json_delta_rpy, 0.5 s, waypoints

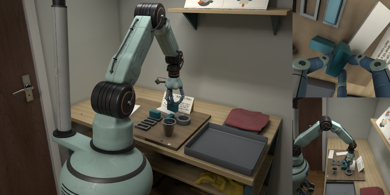R 521 65 925, 1 0 -100, 98 -18 1, 29, tips 0 -25 147, 17 12 145, -17 12 146. Base. Camera -642 -587 1489, 75 54 -37, 58 -82 -2

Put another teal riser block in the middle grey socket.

{"arm": {"position": {"x": -95.9, "y": 82.6, "z": 9.1}, "rotation": {"roll": 0.2, "pitch": 0.4, "yaw": 10.5}, "grip": 0.10, "thumb": {"thumb_x": 0.0, "thumb_y": 7.4, "thumb_z": -2.9}, "index": {"index_x": -2.7, "index_y": -3.8, "index_z": -0.7}, "middle": {"middle_x": 2.6, "middle_y": -3.8, "middle_z": -1.3}}, "base": {"forward": -0.2, "left": 0.0, "turn_left": 0.0}}
